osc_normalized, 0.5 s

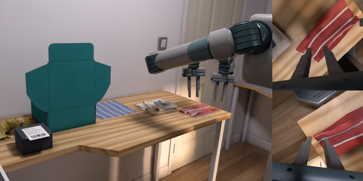R 401 -223 71, 0 3 -100, 66 75 2, 34. L 476 -55 107, -11 -5 -99, -65 -75 11, 34. Base. Camera -417 1221 547, 71 -65 -27, -66 -75 6

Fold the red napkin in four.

[0.027, 0.000, -0.093, 0.000, -0.018, 0.514, 0.47, 0.172, -0.332, -0.015, 0.123, 0.086, 0.511, 0.46, 0.000, 0.000, 0.000]
